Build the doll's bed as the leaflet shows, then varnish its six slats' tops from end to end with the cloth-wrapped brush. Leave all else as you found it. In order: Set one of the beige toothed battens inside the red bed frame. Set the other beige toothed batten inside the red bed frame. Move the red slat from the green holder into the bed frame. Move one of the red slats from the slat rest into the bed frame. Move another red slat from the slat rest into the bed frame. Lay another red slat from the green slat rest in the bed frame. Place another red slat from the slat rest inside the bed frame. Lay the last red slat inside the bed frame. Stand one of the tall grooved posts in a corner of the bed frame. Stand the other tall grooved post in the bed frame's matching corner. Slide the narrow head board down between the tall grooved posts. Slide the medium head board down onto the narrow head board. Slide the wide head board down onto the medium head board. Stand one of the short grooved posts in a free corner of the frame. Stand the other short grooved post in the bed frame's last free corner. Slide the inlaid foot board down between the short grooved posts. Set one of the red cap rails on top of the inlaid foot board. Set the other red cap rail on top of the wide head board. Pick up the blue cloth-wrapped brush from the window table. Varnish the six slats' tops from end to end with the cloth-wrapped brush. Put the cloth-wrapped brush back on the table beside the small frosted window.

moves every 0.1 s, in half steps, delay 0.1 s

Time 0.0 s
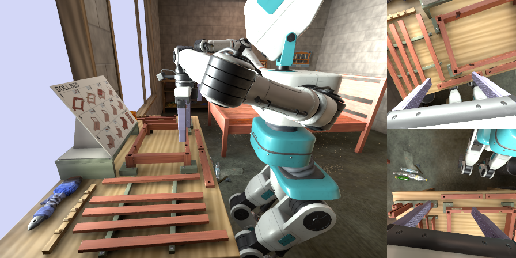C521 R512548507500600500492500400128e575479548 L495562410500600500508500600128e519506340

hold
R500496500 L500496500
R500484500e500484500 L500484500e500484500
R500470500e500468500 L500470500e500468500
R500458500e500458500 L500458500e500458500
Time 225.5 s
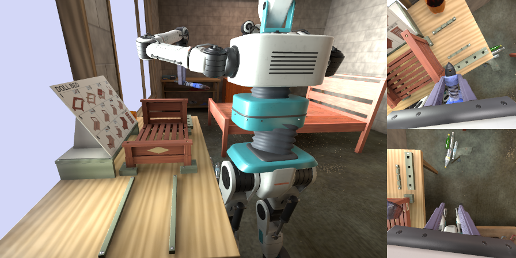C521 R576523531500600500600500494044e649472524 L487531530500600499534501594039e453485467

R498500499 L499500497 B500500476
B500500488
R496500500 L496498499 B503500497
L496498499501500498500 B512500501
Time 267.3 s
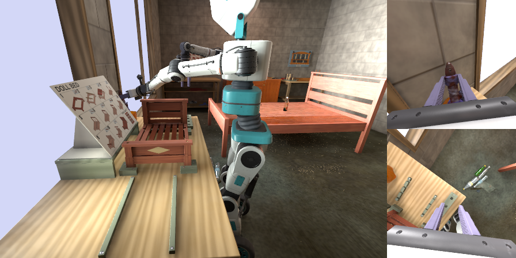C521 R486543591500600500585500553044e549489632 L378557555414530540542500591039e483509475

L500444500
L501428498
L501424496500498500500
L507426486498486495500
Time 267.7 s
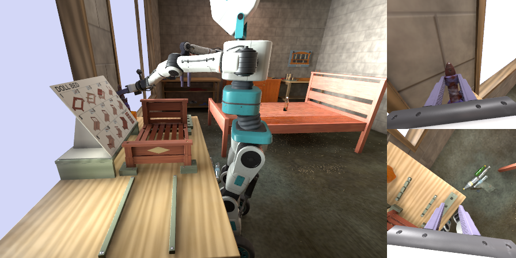C521 R486543591500600500585500553044e549489632 L378550555414530540542500591039e481501473

L516434470494472487500
L528454455495460479500
L534478444495448473500e517476528
L541492436497442469500
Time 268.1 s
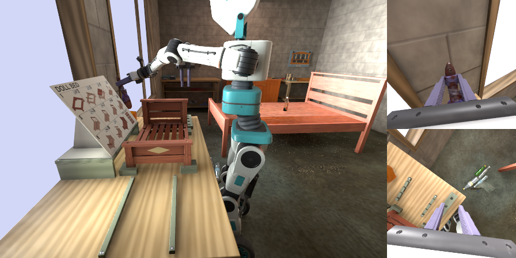C521 R486543591500600500585500553044e549489632 L381533548411539523525499597039e482487473

L551498432499438468500
L566494422502436467500
L580494412506434466500
L586494406512434468500
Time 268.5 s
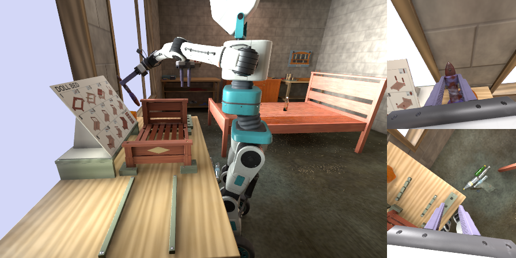C521 R486543591500600500585500553044e549489632 L393532534421560484480500598039e487485482

L588494409516434470500
L583492416518434470500
L579492425521434474500
L573490436524434477500
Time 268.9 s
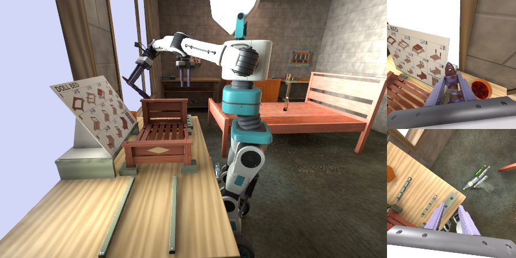C521 R486543591500600500585500553044e549489632 L411530515451578461437499578039e487480480

L565490445527434480500
L554490458530434483500
L540490468531434486500
L526490478531434490500
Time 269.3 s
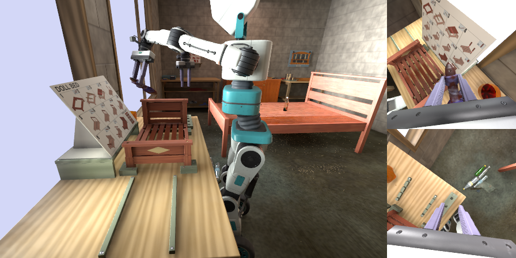C521 R486543591500600500585500553044e549489632 L425527503483591463408499539039e484477472

L515490484532436495500
L511488483530436499500e484490428
L515488476527434502500e485488404
L532492467520432503500e489488387
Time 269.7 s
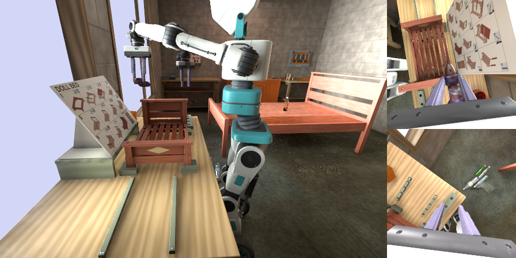C521 R486543591500600500585500553044e549489632 L429525500500598479400499497039e481475460

L550498459512430502500e495490387
L559504456501430498500e508482409
L565512458494430493500e514476435
L566516461488430487500
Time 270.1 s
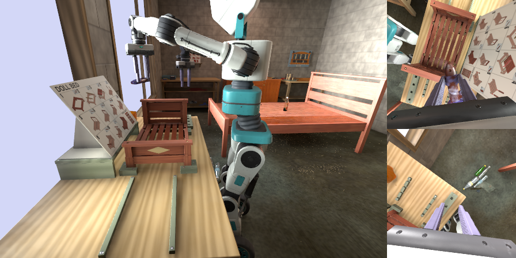C521 R486543591500600500585500553044e549489632 L439524491505600493418500443039e480472437

L568516461487430482500
L569516464488432481500
L568516466491432479500
L568516466493432478500
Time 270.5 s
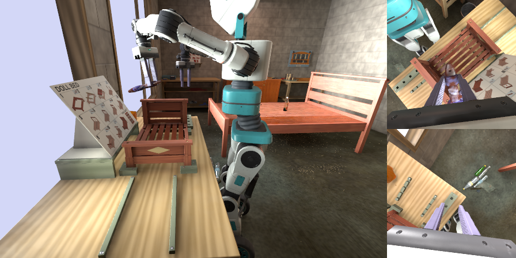C521 R486543591500600500585500553044e549489632 L452527483518598491452500412039e482471427

L568518468497432480500
L567516470500432478500
L566514471502432477500e537516413
L566514473506432479500e548518405
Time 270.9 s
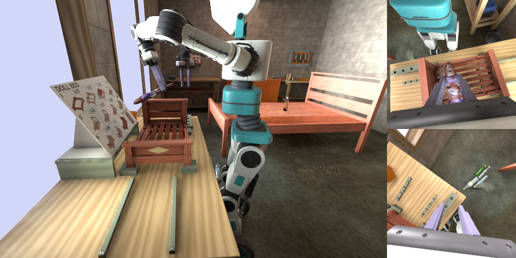C521 R486543591500600500585500553044e549489632 L469532475537593504509500400039e486475411

L563514475508432479500e559530398
L560514476510432480500e574542395
L559516475513432483500e590552397
L557514474515432484500
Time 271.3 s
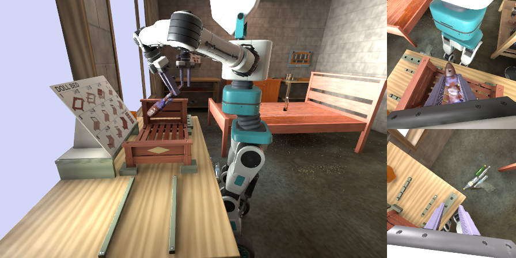C521 R486543591500600500585500553044e549489632 L481535470543586526552500414039e499481389

L555514474516434485500
L550520474517436489500
L543530471514444490500
L528550455508466495500
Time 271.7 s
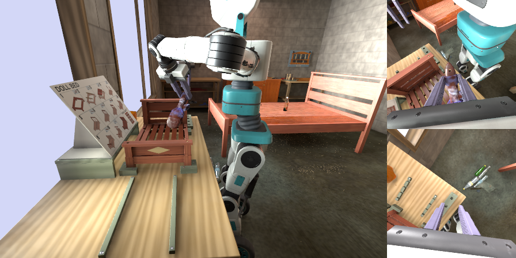C521 R486543591500600500585500553044e549489632 L495539464528576559590501457039e526496369

L512568438
L507562443
L504542456498502499500
L502522477
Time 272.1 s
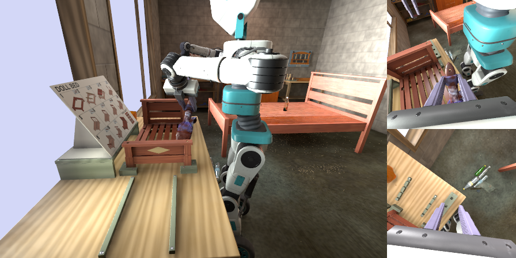C521 R486543591500600500585500553044e549489632 L499551453520572566596500471039e546504365

hold
hold
L500498500
L501500498
